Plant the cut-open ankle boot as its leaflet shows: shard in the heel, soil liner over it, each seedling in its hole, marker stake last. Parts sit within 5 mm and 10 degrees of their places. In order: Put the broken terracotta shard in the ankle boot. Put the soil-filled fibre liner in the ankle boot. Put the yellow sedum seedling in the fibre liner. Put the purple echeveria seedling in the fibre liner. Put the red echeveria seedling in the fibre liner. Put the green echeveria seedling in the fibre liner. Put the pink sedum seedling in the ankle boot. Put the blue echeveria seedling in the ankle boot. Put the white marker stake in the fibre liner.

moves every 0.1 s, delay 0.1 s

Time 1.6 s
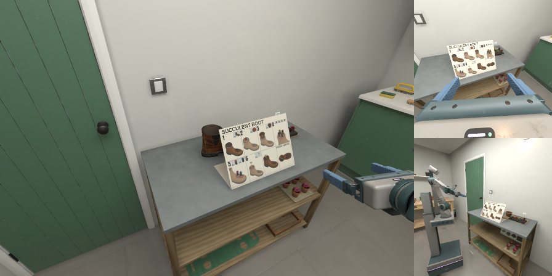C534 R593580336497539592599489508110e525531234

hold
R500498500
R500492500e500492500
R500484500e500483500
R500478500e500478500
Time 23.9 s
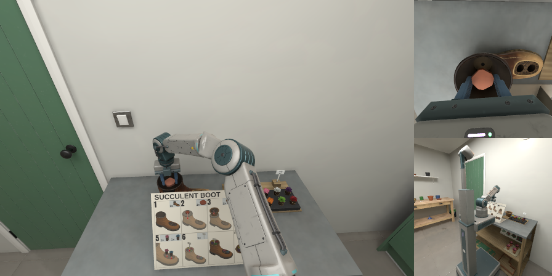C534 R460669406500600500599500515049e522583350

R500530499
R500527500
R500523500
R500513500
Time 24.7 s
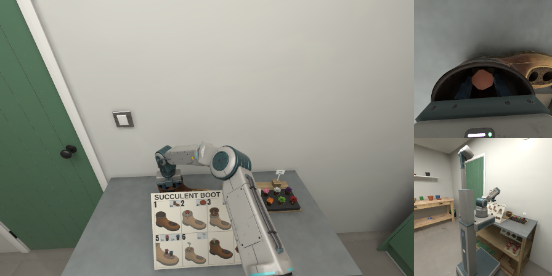C534 R460683406499600500599501515049e521591353

hold
hold
R500499500
R500493500
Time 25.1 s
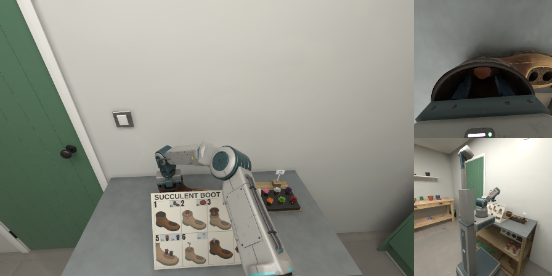C534 R460683406499600500599501515057e521591353

R500484500
R500473500
R500465500
R500460501
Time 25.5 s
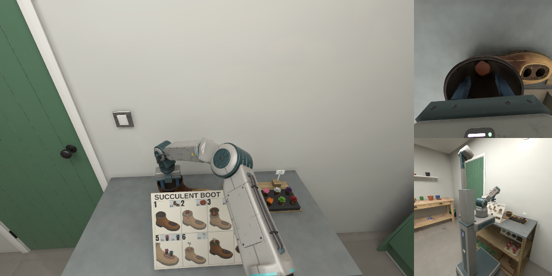C534 R460675406500600500599500515057e522588352

R501462501
R501470500
R500479500
R500490500
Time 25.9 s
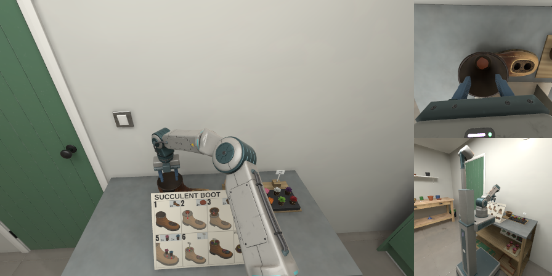C534 R460660406500600500599500515057e523581349

R500497500
hold
hold
R509495502500499500500
R520491504500498500500
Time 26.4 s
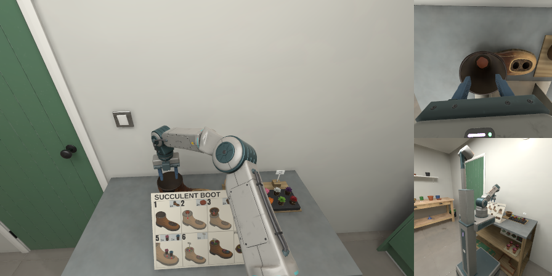C534 R460658406500600500599500515057e523580348

R534490507500494500500
R544493508500489500500
R550497510500487501500
R553502511499487500497
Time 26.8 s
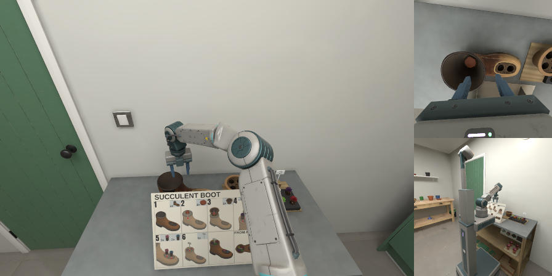C534 R476655409500600501596500527057e533576348

R553507511499487500497
R552511510500487500500
R552513510500487500500
R551515510500486500500
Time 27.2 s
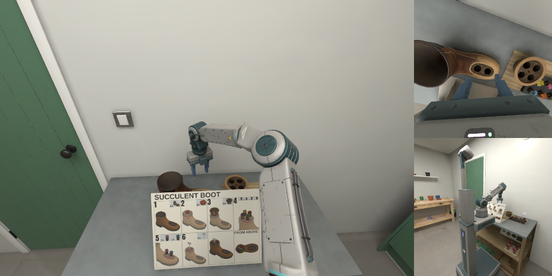C534 R499658414500600501589500545054e549575347

R550518510499486500500
R549519510500487500497
R549520510500487500500
R548522510500487500500
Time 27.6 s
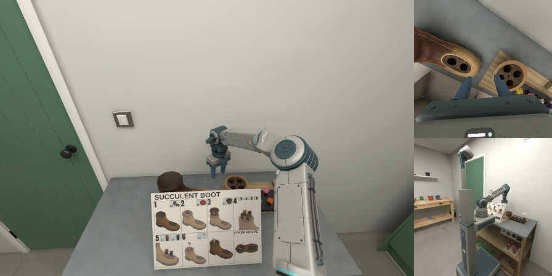C534 R520666419499600500578500562051e562579347

R546524509500488500500
R543524508500489500500
R533521506
R521517504500498500500
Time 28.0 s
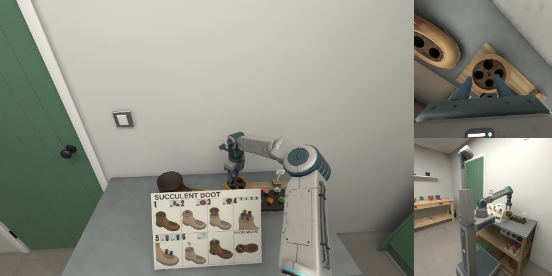C534 R538675422499600500567500574051e573587347

R509509502
hold
hold
hold
hold
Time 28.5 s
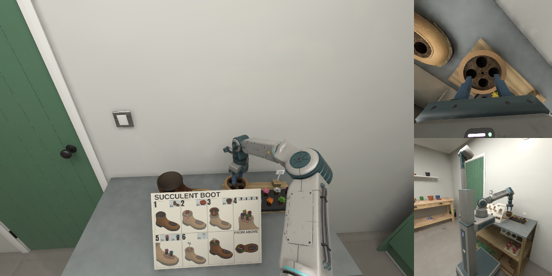C534 R544679423499600500566500575051e575590347

R499508500500501500500
R499516500
R499520500
R500520500
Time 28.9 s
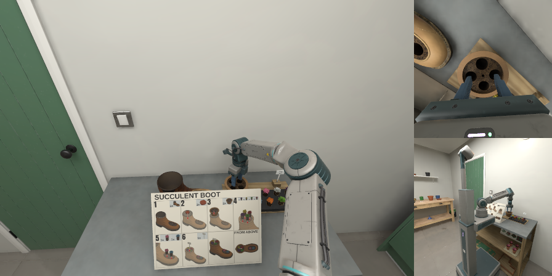C534 R543684423499600500566500575051e575592348

R500519500
R500516500
R499510500
hold
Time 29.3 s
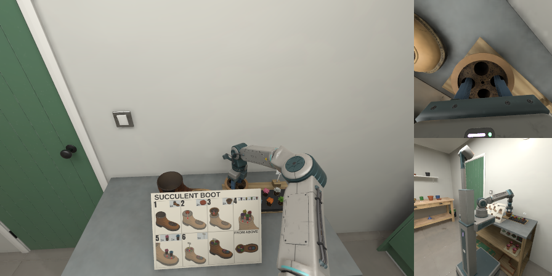C534 R543691423499600500566501575051e575597350

hold
R500500499500500500479
hold
hold
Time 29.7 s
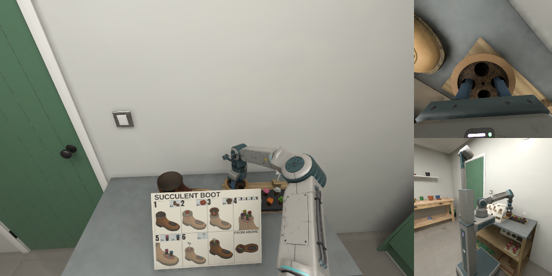C534 R543692423499600500567500575039e575597350

hold
R500498500
R500490500
R499480500
R491471498
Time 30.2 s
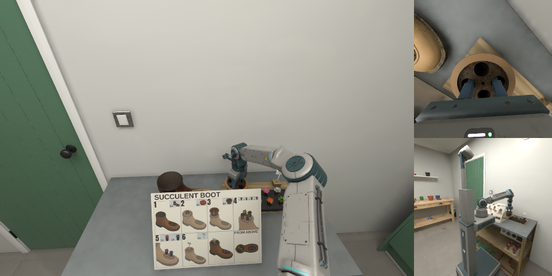C534 R543689423500600500566500575039e575596349

R481466496
R471464495
R464465493500501500500
R460467492
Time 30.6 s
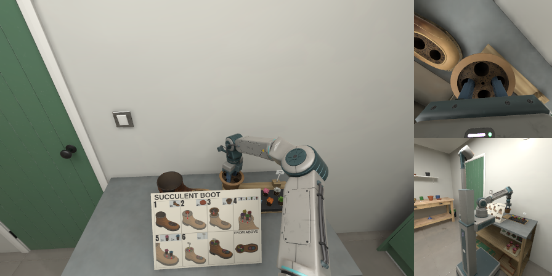C534 R533675421499600500567500575039e572588348

R459468492
R458470491
R457471491
R457473491
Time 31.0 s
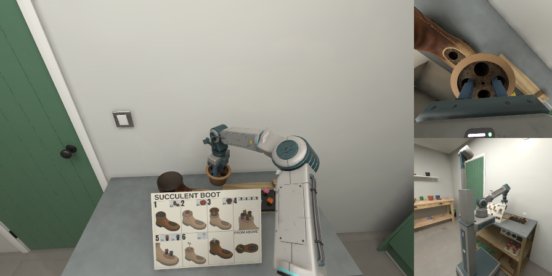C534 R516662418499600500567500574039e563580347

R456474491500501500500
R455475491
R454476491
R454478491
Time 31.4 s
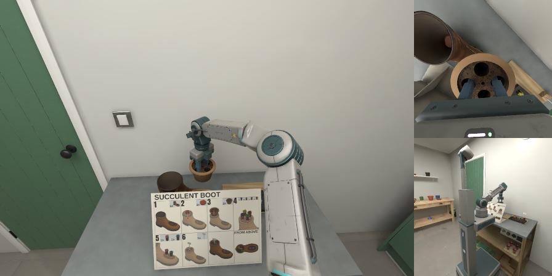C534 R496651414499600500568501574039e552575347

R453480490
R452482490500501500500
R452486490
R454494490
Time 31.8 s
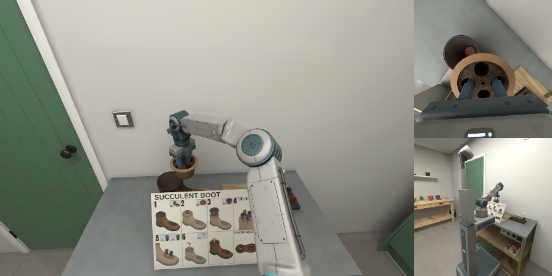C534 R476643409500600499568501573039e538574347

R459503492
R473511495
R487515497501500500500
R496510499
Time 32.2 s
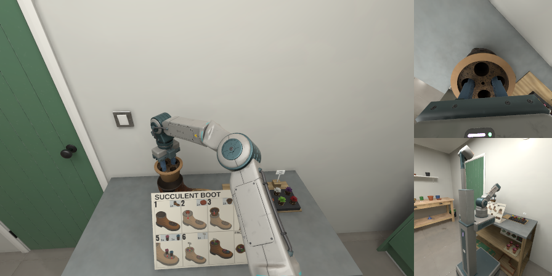C534 R461645406500600500568500573039e526577348

hold
hold
hold
hold
hold
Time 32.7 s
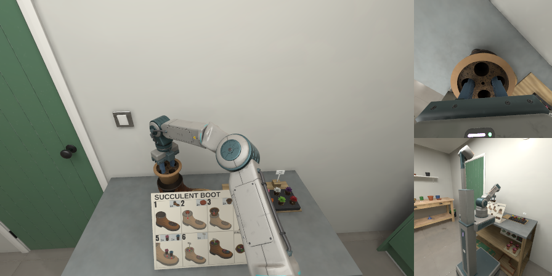C534 R460647406500600500568500573039e525578348

R500509499
R500521500
R500531500
R500533500
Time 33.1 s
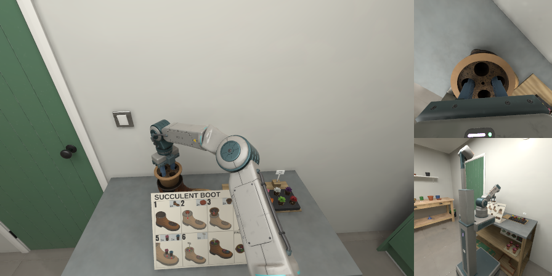C534 R460653406500600500568500573039e525580349

R501529499
R501521500
R500516500
R500513499500500500512
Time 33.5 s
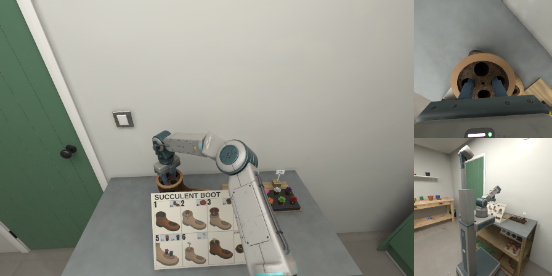C534 R460664406500600500568500573039e525585351

R500508499
hold
hold
R500498500
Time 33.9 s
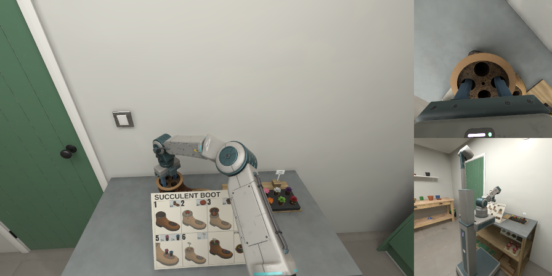C534 R460668406500600500568500573051e525587352

R500489500
R501478500
R506470501
R513467501500500501500
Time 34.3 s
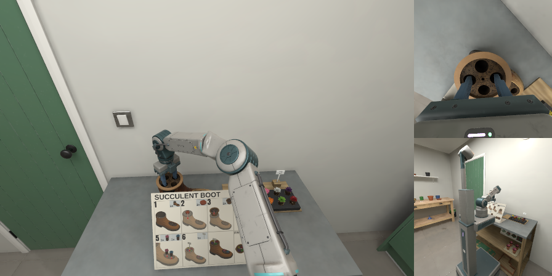C534 R460662406500600500568500573051e526585351

R529474502502499503500
R545484504504499505500
R554494505505500506500
R555500504505500506500e551480486
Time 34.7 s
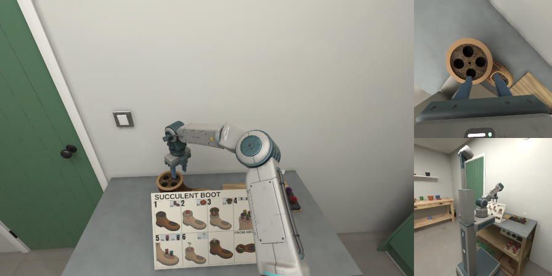C534 R475652408494600505568500574051e538575348

R554505504505499506500
R554508504505499506500
R554510505505499506500
R554512505505499506500
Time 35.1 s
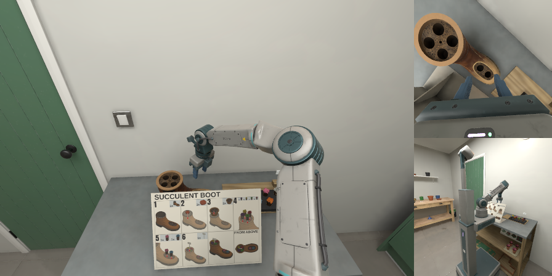C534 R498655410486598513567500574051e560569342

R553513504505499506500
R553514504505499506500
R552515504505499506500
R552517504505499506500
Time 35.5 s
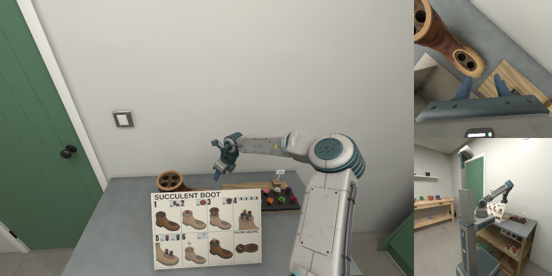C534 R522661412477595520566500575051e580570335

R551518504505499506500
R551518504505499506500
R551520504505500506500
R550522504505500506500
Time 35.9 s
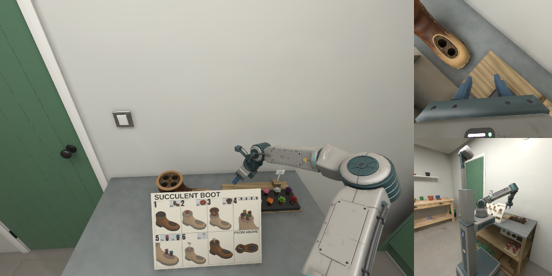C534 R544668413468591527565500576051e598579328

R548524504504499505500
R544525504504499504500
R532524502
R519520501501500501500
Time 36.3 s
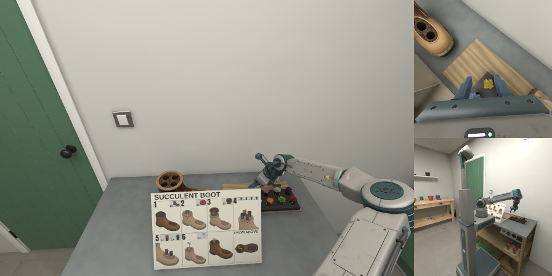C534 R564679415462587532564500577051e612594320

R508512500
hold
hold
R499500500
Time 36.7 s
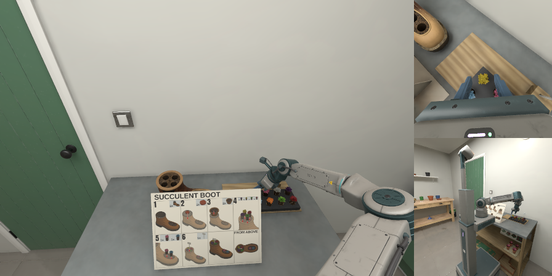C534 R567683415461586532564500577051e615599319

hold
hold
R499509501
R499517501
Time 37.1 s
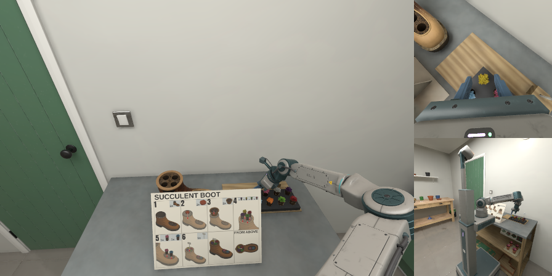C534 R567683415461586532564500577051e615599319

R499521500
R500518500
R500511500
hold
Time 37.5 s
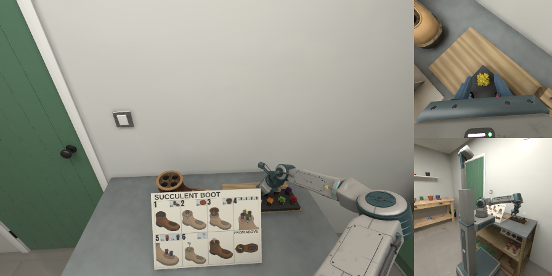C534 R567692416461586532564500577051e615604321

hold
R500500500500500500481
R500500500
hold
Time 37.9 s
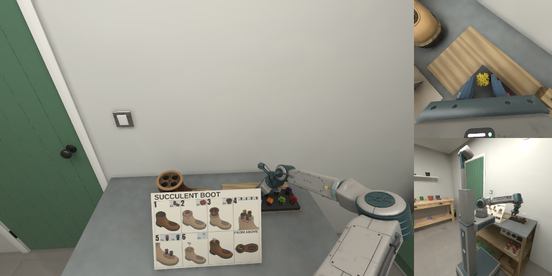C534 R567692416461586532564500577037e615604321

hold
R500498500
R500490500
R499480500
R493469499
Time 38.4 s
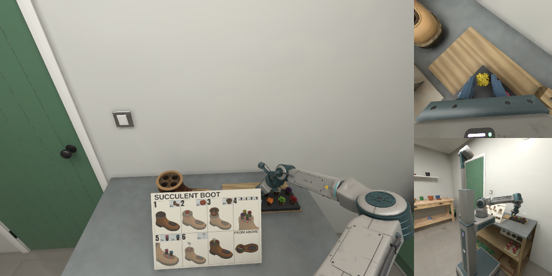C534 R567690415461586532564500577037e615603321

R484463499
R472462499500501500500
R462466499
R457470499
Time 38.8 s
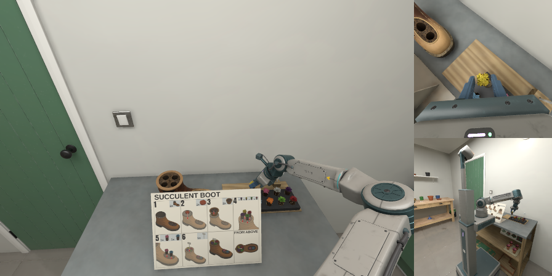C534 R560676415462586533565500576037e612593320

R455473499
R454475499500501500500e474471511
R453477499e471471511
R453478498e471476511
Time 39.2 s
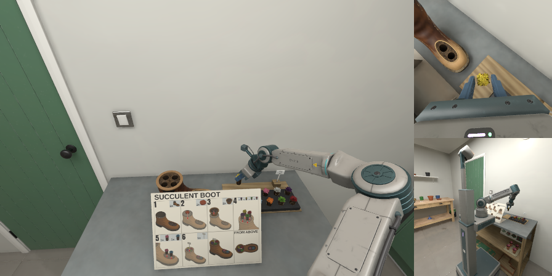C534 R544665415462586533565500576037e603580324

R453480498
R452481498500501500500
R451482499
R450482499
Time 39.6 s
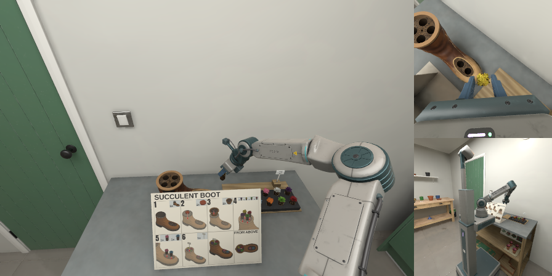C534 R520655414462586533566500575037e590571329

R451483499500501500500
R451484498
R450485498
R450486498501501500500
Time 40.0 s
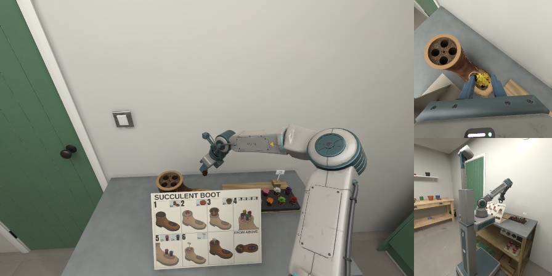C534 R499648413463587533567500574037e575565333

R449488498
R449489498
R449491499500501500500
R450494499
